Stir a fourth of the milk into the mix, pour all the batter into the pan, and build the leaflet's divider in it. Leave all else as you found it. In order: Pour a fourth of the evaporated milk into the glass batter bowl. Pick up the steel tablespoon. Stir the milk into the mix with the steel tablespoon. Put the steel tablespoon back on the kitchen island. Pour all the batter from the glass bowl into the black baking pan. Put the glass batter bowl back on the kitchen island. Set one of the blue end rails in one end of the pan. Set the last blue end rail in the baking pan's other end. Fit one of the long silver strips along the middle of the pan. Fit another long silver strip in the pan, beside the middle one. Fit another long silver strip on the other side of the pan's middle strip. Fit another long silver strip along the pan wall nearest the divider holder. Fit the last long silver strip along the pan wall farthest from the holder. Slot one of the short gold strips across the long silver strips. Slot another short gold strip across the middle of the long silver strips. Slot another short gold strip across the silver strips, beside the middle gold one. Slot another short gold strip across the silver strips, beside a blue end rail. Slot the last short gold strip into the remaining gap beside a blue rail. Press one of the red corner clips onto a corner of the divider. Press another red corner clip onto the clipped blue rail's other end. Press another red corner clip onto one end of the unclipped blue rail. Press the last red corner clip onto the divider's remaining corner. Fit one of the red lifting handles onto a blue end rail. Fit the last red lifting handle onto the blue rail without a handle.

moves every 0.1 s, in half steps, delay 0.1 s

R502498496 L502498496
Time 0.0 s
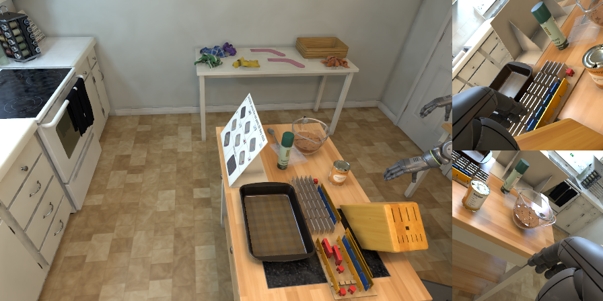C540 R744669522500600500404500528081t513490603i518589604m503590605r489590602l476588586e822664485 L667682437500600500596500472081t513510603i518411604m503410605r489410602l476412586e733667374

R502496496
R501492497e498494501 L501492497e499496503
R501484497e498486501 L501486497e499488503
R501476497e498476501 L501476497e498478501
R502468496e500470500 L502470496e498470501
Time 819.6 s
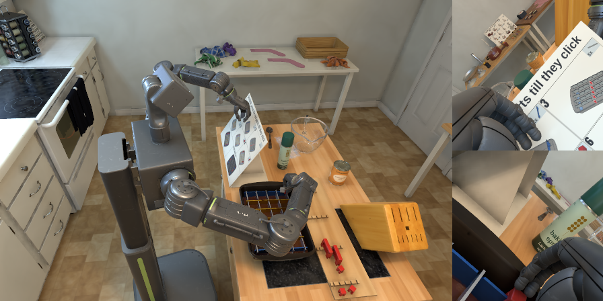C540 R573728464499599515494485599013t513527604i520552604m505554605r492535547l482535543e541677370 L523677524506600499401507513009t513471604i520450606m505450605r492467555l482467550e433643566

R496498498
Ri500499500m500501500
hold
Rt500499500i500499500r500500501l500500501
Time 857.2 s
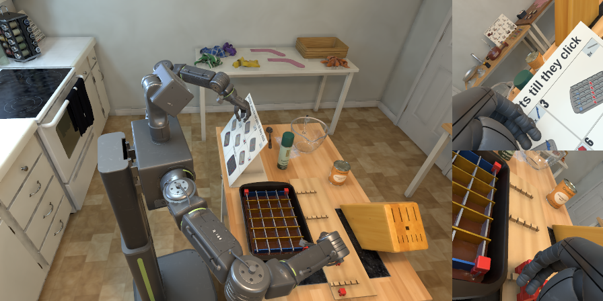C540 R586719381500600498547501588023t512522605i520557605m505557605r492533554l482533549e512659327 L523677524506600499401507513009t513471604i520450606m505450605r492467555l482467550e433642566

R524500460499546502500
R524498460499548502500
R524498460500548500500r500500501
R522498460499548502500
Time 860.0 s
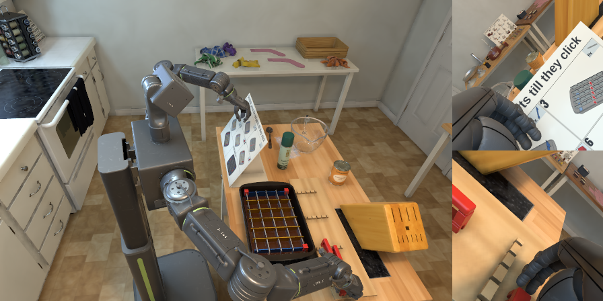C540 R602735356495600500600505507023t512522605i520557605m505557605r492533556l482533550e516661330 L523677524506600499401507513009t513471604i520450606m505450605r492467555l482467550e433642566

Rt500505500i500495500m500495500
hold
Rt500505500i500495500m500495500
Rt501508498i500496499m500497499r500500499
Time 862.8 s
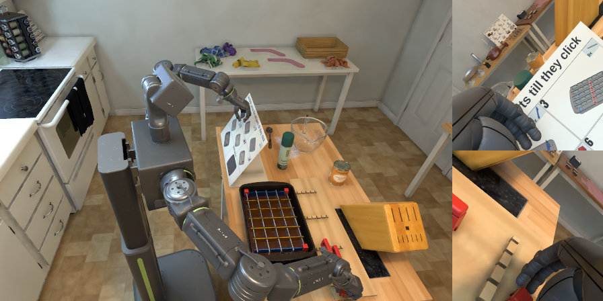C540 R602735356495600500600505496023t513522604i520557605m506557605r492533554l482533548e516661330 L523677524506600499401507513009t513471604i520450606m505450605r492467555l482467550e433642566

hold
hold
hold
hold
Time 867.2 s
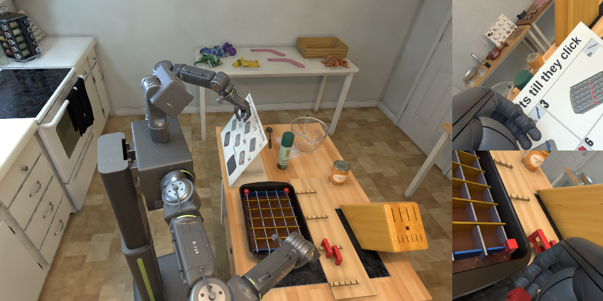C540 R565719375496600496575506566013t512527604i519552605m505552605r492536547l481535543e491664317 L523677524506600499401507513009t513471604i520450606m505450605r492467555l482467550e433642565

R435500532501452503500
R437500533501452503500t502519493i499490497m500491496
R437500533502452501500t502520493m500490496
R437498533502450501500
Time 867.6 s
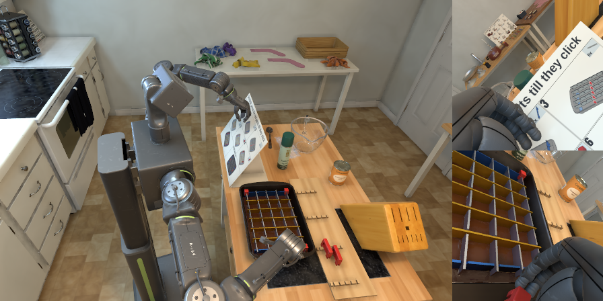C540 R555719380497600494553506585013t512527604i520552605m505553605r492536547l481535543e488666316 L523677524506600499401506513009t513471604i520450606m505450605r492467555l482467550e433642565

R435498532501450503500t502519493m499491496
R435500532501450503500
R435500532501452503500t501516494i499491497m499492496
R438502531501452503500t501515495m500492497
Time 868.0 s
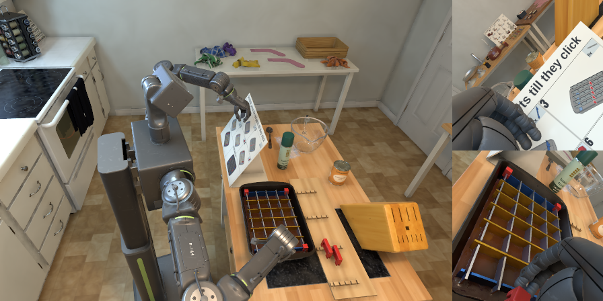C540 R544719386498600494526506596013t512527604i520552605m505553605r492536547l481535543e487666316 L523677524506600499401507513009t513471604i520450606m505450605r492467555l482467550e433642565

R441512529500456500500i499492497
R449524526500462500500
R466534518500474500500
R482536507
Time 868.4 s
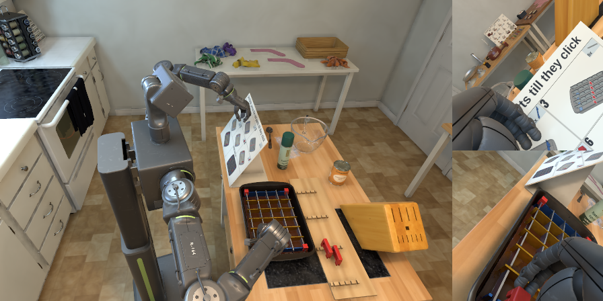C540 R535721391500600494500506600013t512527604i520552605m506553605r492536547l481535543e488665316 L523677524506600499401507513009t513471604i520450606m505450605r492467555l482467550e433642565

R493526501
hold
hold
hold
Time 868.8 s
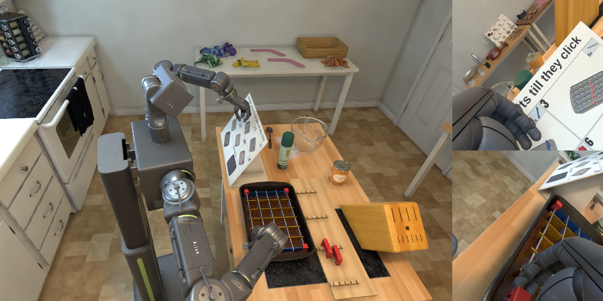C540 R533726392500600494494506600013t512527604i520552605m506553605r492536547l481535543e490665317 L523677524506600499401507513009t513471604i520450606m505450605r492467555l482467550e433642565

R498500499503502499500
R501502498506504496500
R501502498509506495500t503516494
R499502497509506495500
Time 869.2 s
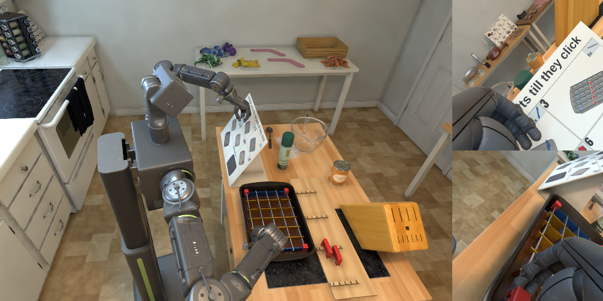C540 R533726392501600495495505600013t512527604i520552605m506553605r492536547l481535543e489665317 L523677524506600499401507513009t513471604i520450606m505450605r492467555l482467550e433642565

R499504497e486512498
R499508497t502517494i498491497m499491496e493506497
R498508499t502519493i498489496m499490495e500504500
R498510499t502520492m499489495
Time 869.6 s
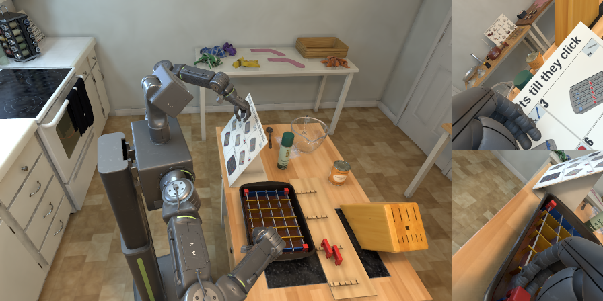C540 R533727392503600499497501600013t513527604i520552605m506553605r492536547l481535543e487666316 L523677524506600499401507513009t513471604i520450606m505450605r492467555l482467550e433642565

Rt502521492
Rt502522491i498488496
hold
hold
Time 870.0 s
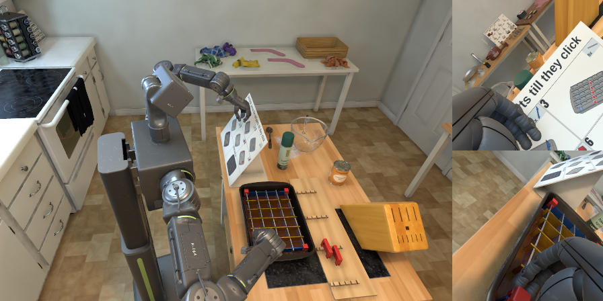C540 R533728392503600499497501600013t513527604i520552605m505552605r492536547l481535543e487666316 L523677524506600499401507513009t513471604i520450606m505450605r492467555l482467550e433643565

Ri498489496
Rt502520492
hold
R498500499t502519493i498490496m500491496
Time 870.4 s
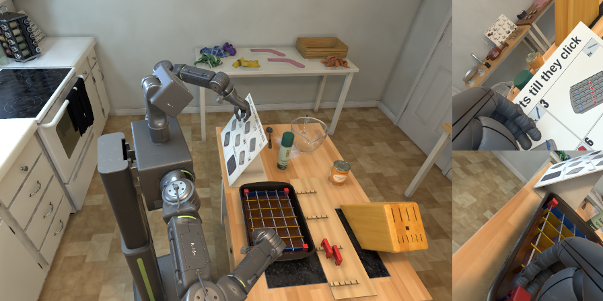C540 R533728392503600499497501600013t513527604i520552605m505553605r492536547l481535543e487666316 L523677524506600499401507513009t513471604i520450606m505450605r492467555l482467550e433643565

Rt502518493
Ri499490497
hold
Rt502520493m499490496
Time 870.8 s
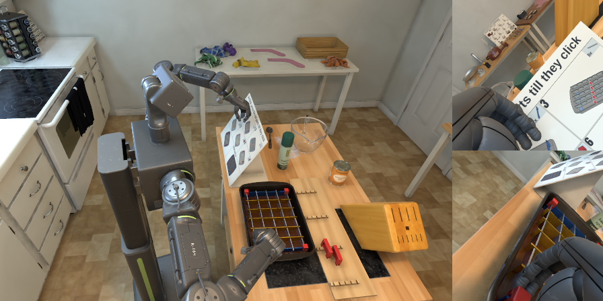C540 R533728392503600499497501600013t513527604i519552605m506553605r492536547l481535543e487666316 L523677524506600499401507513009t513471604i520450606m505450605r492467555l482467550e433643565

hold
R498502499t502519493m499491496
R498506499t502517494i498491497
R498510499t502516495m499492497
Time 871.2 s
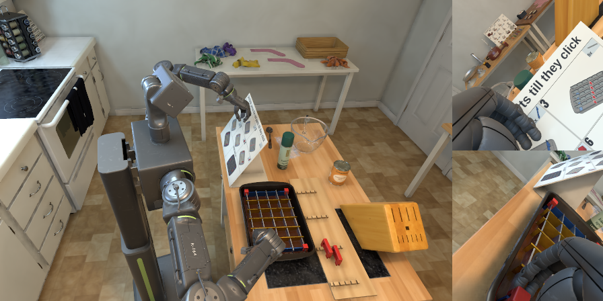C540 R533729392503600499497501600013t513527604i520552605m506553605r492536547l481535543e487666316 L523677524506600499401507513009t513471604i520450606m505450605r492467555l482467550e433643565

R498514499t502515495i498492497
R498518499
R498520499t502514495m499493497
R498520499t502517494i499492497m500492496
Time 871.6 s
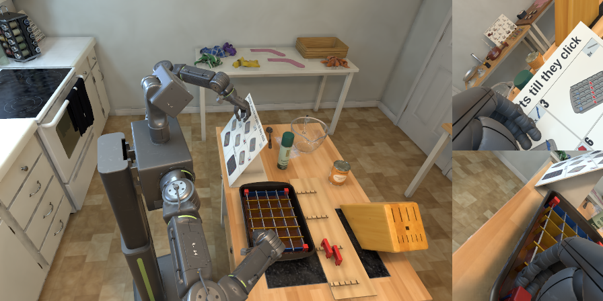C540 R533730392503600499497501600013t513527604i520552605m505552605r492536547l481535543e488666316 L523677524507600499401507513009t513471604i520450606m505450605r492467555l482467550e433642565

Rt503523491i499489497m500490496
Rt504530486i498487495m500488495
R499514497t505534483i498485494m499486494
Rt505533484
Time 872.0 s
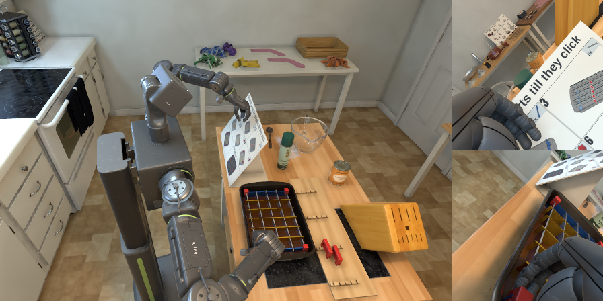C540 R533731392503600499497501600012t512526604i520551605m506551604r492536547l481535543e488666316 L523677524507600499401507513009t513471604i520450606m505450605r492467555l482467550e433642565

Rt504532484
R499512497t504530486i498487495m499487495
R496506498t504527488i498488496m499489496
R496498498500500500500t503525489i498489496m499490496
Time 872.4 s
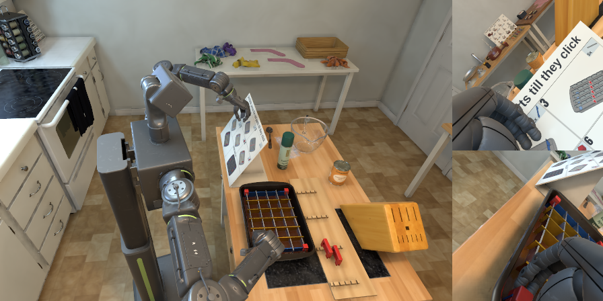C540 R533731392503600499497501600012t512527604i520551604m506551604r492536547l481535543e488666316 L523677524507600499401507513009t513471604i520450606m505450605r492467555l482467550e433642565

R496490500t503523491i498490497m498491497
R496486500t502521492i498491497
R495486502t502519493m499491497
R496490500t502517494i498491497m500491496
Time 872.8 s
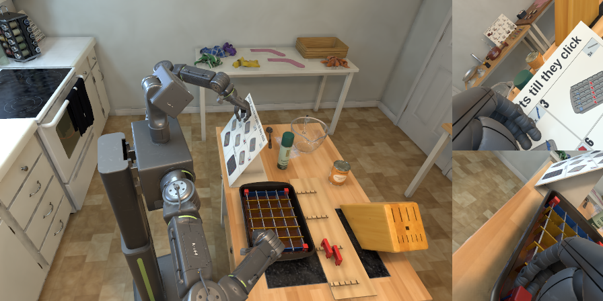C540 R533730392503600499498501600013t513527604i520552605m505552605r492536547l481535543e487666316 L523677524506600499401506513009t513471604i520450606m505450605r492467555l482467550e433643565

Rt502516495i498492497m500492496
Rt501515495
Rm500493497
Rt502517494m500493497
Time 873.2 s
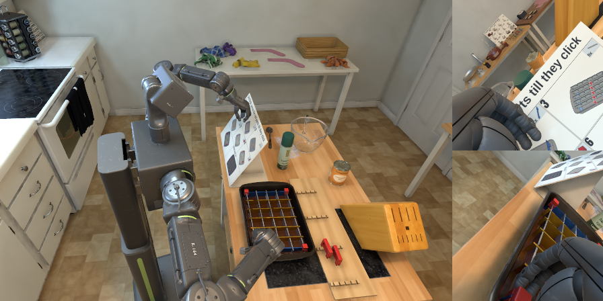C540 R533729392503600499497501600013t512526604i519552605m505552605r492536547l481535543e487666316 L523677524506600499401507513009t513471604i520450606m505450605r492467555l482467550e433643565

R498500499t502521492i499491497m500491496
R497504501t502522491i499489496m499490495
R497506501t502523491m499489495
hold
